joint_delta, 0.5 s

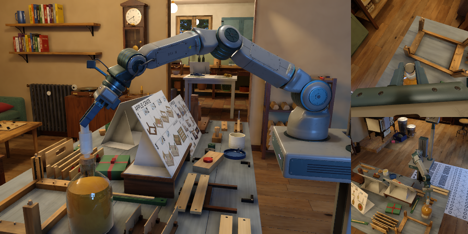R joints -12 56 39 58 131 -36 -154, 775 403 350, 56 34 -76, 50 -87 -1, 23. Torso joints 603. Camera 344 1156 563, 20 -95 -23, -98 -21 0

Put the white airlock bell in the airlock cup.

R500508491513487521515492
